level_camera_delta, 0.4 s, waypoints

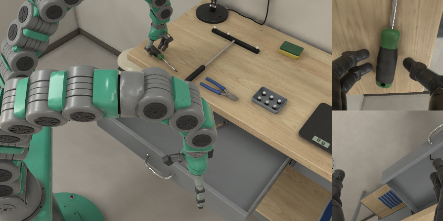R 86 879 516, 0 100 0, -26 0 97, 126, tips 0 -75 146, 12 74 147, -12 74 147. L -27 1054 1282, -8 99 9, -74 0 -68, 48, tips 0 32 146, 12 -35 146, -12 -31 147. Camera 1236, 1 75 66, 100 -2 0

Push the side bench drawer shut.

R468555550500481500500 L475432485496500496505t500503500i500500500m500496500
